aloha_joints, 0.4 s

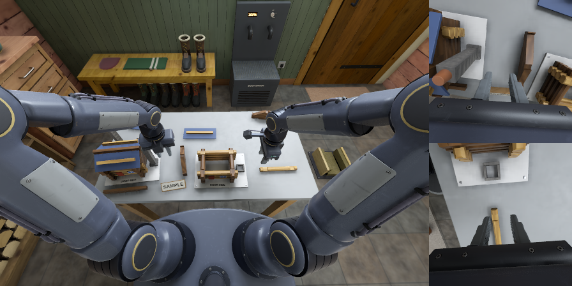R joints -10 20 -7 122 -26 43 -67, 368 -205 95, 0 1 -100, 100 1 0, 35. L joints -9 20 -2 118 -26 47 35, 383 190 112, 0 0 -100, 16 -99 0, 30. Torso joints 425. Base. Camera 43 -2 693, 55 -1 -83, -2 -100 0
[-0.165, 0.354, -0.041, 2.062, -0.461, 0.824, 0.618, 0.27, -0.169, 0.348, -0.116, 2.129, -0.459, 0.743, -1.167, 0.32, 0.425, 0.000, 0.000, 0.000]

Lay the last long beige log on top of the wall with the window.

[-0.165, 0.354, -0.041, 2.062, -0.462, 0.824, 0.618, 0.27, 0.049, 0.359, -0.188, 2.162, -0.503, 0.607, -1.396, 0.32, 0.425, 0.000, 0.000, 0.000]
